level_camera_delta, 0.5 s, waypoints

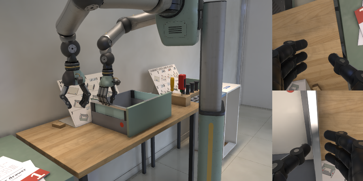R -165 357 1212, -3 100 -3, -65 -5 -76, 23, tips 0 -21 145, 23 20 146, 0 20 147, -23 20 146. L -265 281 933, -1 100 1, -88 0 -47, 36, tips 0 28 145, 23 -26 146, 0 -26 146, -23 -26 146. Base. Camera 521, -1 24 97, 100 4 0

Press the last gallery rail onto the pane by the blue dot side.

R501462501500500500498t500501500i500499499m500499500r500499500 L500500500500500500501t500500500i500500500m500500500r500500500 B500500500
